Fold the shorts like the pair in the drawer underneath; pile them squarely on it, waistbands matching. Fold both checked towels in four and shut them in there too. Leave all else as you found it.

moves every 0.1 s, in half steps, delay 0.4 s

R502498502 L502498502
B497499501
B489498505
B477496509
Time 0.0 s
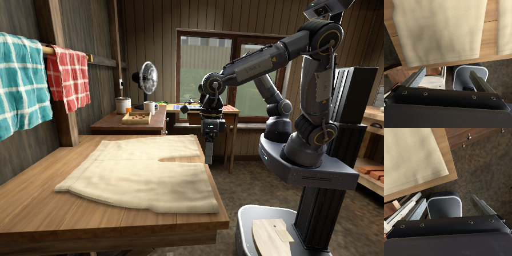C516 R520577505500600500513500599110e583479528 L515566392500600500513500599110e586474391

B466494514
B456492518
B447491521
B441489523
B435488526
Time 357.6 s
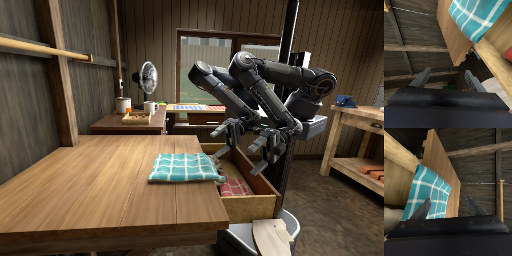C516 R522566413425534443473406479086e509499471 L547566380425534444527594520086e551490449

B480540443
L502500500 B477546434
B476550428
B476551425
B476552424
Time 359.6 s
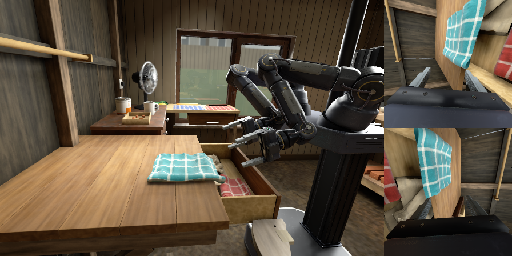C516 R539566438406534492466406496086e558499494 L542566396406534492534594503086e582490453

R497536495499500506500e511502455 L496538501499500506500
R493546495499500506506e514514450 L492546502499498506506
R491548496498500509500e513520454 L490548502500498508500e485544479
R489550496498500509500e515524454 L490552502500498508508e477540462
R487552497500500508500e519522447 L487552499500500508500e476540454
R485550499500500508503 L485550499500500508500
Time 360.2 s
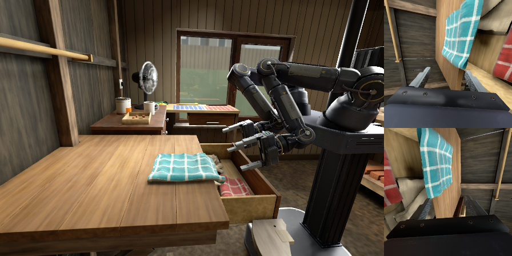C516 R538573437405530492470405497092e560500486 L541573397405530492530595503086e580498452

R484550499499500506500e524524450 L484552499499500506500e477532444
R477540499499500506500e526514449 L477540499497500507500e475516432
R468528495e520506461 L468528495e480506435
R461516498500500502500e513496475 L460514496500502502500e486492456
R451504498e511486477 L451502498e491484467
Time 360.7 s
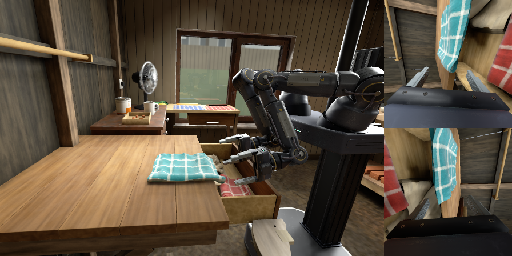C516 R534586437403523491477403498095e565507473 L538586397403524491523597503094e575509441

R446500495e512486481 L446500495e495486487
R446498495e510486481 L446498495e498492492
R452498496e509488484 L450498497
R461496498e504494491 L460498496
R473498498 L473498498
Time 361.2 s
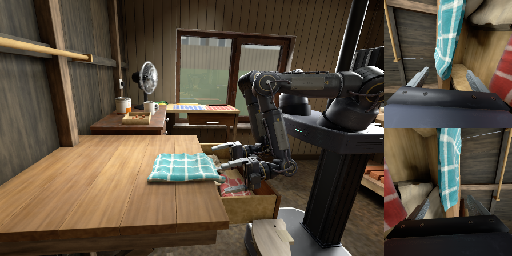C516 R523592436403520491480402498095e570506465 L527592396403521491520598502094e571508430

R487498499
L498498500
hold
R502498502
hold
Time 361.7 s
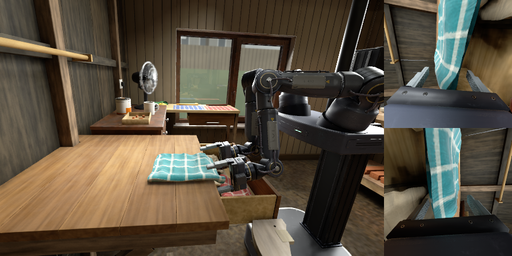C516 R512592434403521491479402498095e571505463 L516592395403521491521598502094e571507429

hold
hold
R501498504
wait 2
R502498500
hold
R502494500 L502494502
R502488500 L502488502
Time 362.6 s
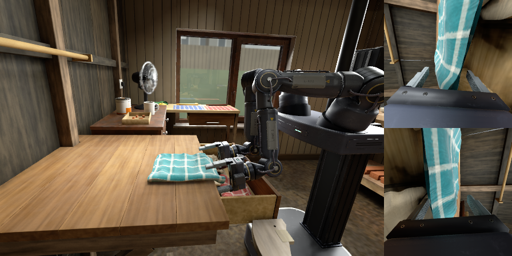C516 R512592435403521491479402498095e571504463 L516592395403521491521598502094e571507429

R504482499498500500500 L502482502
R506480501 L506480501
R511484502 L511482502
R515488503 L515488503
R519492502500500500497 L519494504500500500497
R519496502 L519494504500500500497e498494492
R517494502 L517494502500500500488e497492488
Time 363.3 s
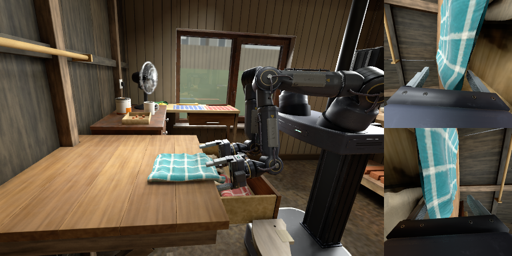C516 R513588435403521491479402498095e571501463 L517588395403521491521598502094e571503430

R513494501500500500487 L512492499e498492490
R509492502500500500475 L509492502498500500480e500494500
R506490501 L507490503e500492500
R504492501500500500488 L505492503500500500488
R504492501 L504494501
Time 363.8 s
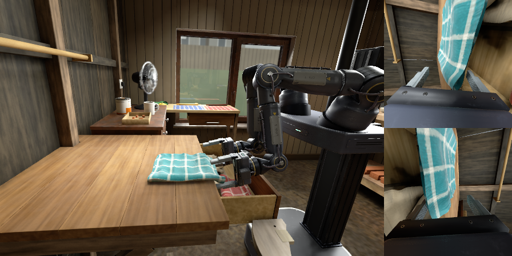C516 R517587435403521491479402498088e572499463 L521587395403521491521598502083e571502429

R504494501500500500488 L504494501500500500488
R504494501
R505498503500500500488 L504496501500500500488
R507500503 L506500501
R506504501500500500490 L506502501500500502490
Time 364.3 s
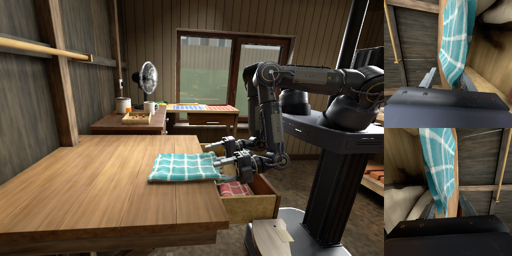C516 R518585435403521491479402498045e572497462 L522585395403521491521598502046e571500429

R504506501 L504506501
R504506501500502500490 L504506501500500500490
R505508503 L504508501
R504510501500500502487 L504510501500500500493
R504512501 L504512501500500500493
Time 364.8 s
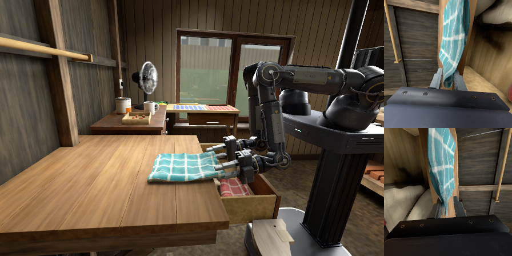C516 R519585435403521491479402498023e572498462 L523585395403521491520598502023e571501429

R504510501 L504510501
hold
hold
L502498502500500500490
hold
